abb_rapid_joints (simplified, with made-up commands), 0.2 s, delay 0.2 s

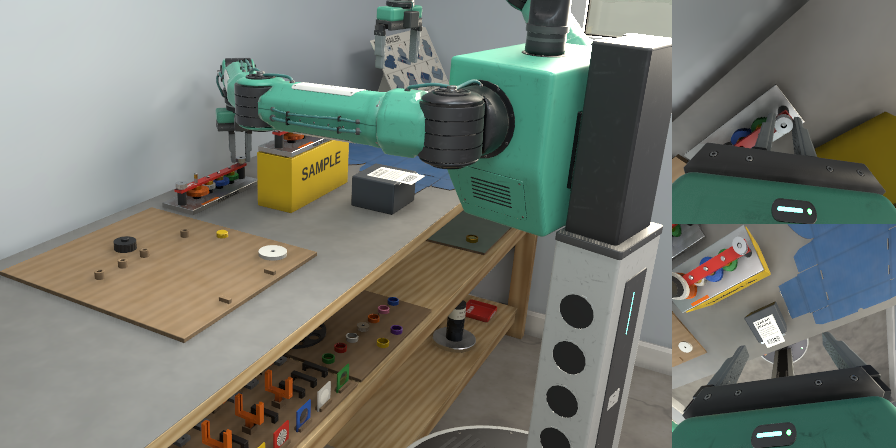R joints 121 34 -93 107 -61 96 -106, 489 -113 1184, 0 0 -100, 0 -100 0, 110. L joints 88 13 -90 49 89 -87 3, 783 116 929, 0 -1 -100, -54 -84 1, 25. Torso joints 610. Base. Camera -631 1278 1496, 63 -68 -38, -72 -69 3
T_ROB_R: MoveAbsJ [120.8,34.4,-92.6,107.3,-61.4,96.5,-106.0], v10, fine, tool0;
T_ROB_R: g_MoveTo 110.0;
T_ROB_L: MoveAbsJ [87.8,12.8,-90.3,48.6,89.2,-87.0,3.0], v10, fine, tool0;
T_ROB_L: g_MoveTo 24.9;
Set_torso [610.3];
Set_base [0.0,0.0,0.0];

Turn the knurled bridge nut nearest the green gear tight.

T_ROB_R: MoveAbsJ [120.9,34.3,-92.5,107.2,-61.3,96.6,-106.0], v10, fine, tool0;
T_ROB_L: MoveAbsJ [88.1,13.1,-90.9,49.1,89.3,-87.2,-50.8], v20, fine, tool0;
T_ROB_L: g_MoveTo 0.0;
Set_torso [608.8];
Set_base [-0.1,0.1,0.0];
